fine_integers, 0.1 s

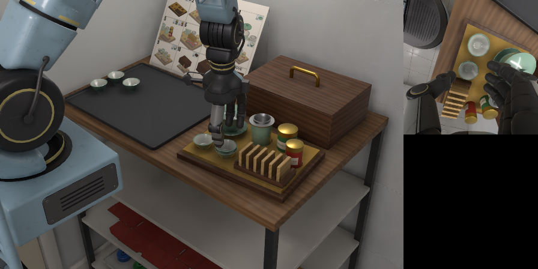R 590 42 109, 4 2 -100, 88 47 4, 66, tips 0 -45 176, 30 43 178, 0 43 178, -30 43 178. Base. Camera -198 -745 838, 56 62 -56, 73 -68 -3
58969,4203,10855,16010,26764,565,6551,0,-4540,17562,3034,4347,17814,0,4341,17830,-3034,4339,17830,0,0,0

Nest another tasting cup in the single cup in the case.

59448,7928,13443,16471,26476,558,6715,0,-4645,17564,3034,4442,17816,0,4373,17842,-3034,4439,17832,-10,1,1
